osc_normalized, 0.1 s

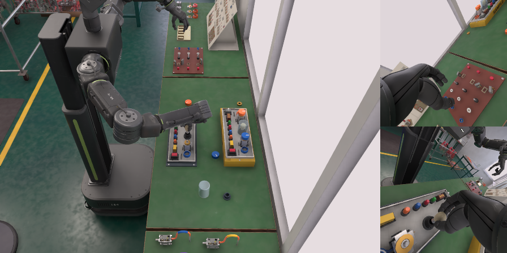R 441 -247 72, 0 -1 -100, -44 90 -1, 17, tips 13 23 105, 20 53 105, 5 53 105, -9 36 47, -18 35 43. L 393 359 191, 0 0 -100, -97 26 0, 36, tips 13 -15 105, 20 -64 106, 6 -64 105, -9 -34 55, -18 -33 50. Base. Camera 451 -1184 1090, 0 68 -74, 100 1 1

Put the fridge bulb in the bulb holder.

[0.000, -0.005, -0.004, 0.014, 0.001, 0.002, 0.95, 0.000, 0.000, 0.000, 0.000, 0.000, 0.000, 0.000, 0.000, 0.000, 0.000, 0.000, 0.000, 0.000, 0.000, 0.000, 0.000, 0.000, 0.000, 0.000, 0.000, 0.000, 0.09, 0.000, 0.000, 0.000, 0.000, 0.000, 0.000, 0.000, 0.000, 0.000, 0.000, 0.000, 0.000, 0.000, 0.000, 0.000, 0.000, 0.000, 0.000]
